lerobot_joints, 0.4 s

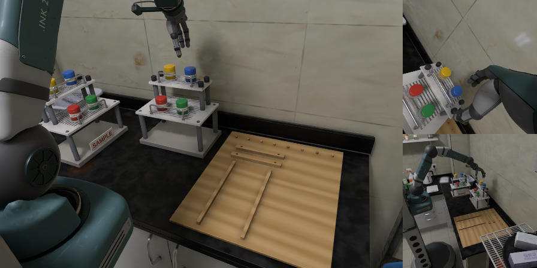R joints 2 27 90 24 -10, 700 -17 360, 5 -10 -99, 100 9 4, 75, tips 15 2 124, 24 92 126, 7 92 125. Torso joints 712. Base. Camera -147 -313 601, 81 24 -53, 25 -97 -6
{"j1.pos": 2.4, "j2.pos": 26.6, "j3.pos": 90.0, "j4.pos": 23.8, "j5.pos": -9.6, "grip.pos": 78, "thumb_x.pos": 15.2, "thumb_y.pos": 2.1, "thumb_z.pos": 124.0, "index_x.pos": 24.2, "index_y.pos": 92.0, "index_z.pos": 125.6, "middle_x.pos": 6.7, "middle_y.pos": 91.8, "middle_z.pos": 125.4, "t1.pos": 712.0, "forward.pos": 0.0, "left.pos": 0.0, "turn_left.pos": 0.0}

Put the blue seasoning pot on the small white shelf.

{"j1.pos": 2.4, "j2.pos": 23.2, "j3.pos": 92.7, "j4.pos": 24.9, "j5.pos": -9.7, "grip.pos": 78, "thumb_x.pos": 15.3, "thumb_y.pos": 2.0, "thumb_z.pos": 123.9, "index_x.pos": 24.2, "index_y.pos": 92.2, "index_z.pos": 125.6, "middle_x.pos": 6.8, "middle_y.pos": 91.8, "middle_z.pos": 125.5, "t1.pos": 712.0, "forward.pos": 0.0, "left.pos": 0.0, "turn_left.pos": 0.0}
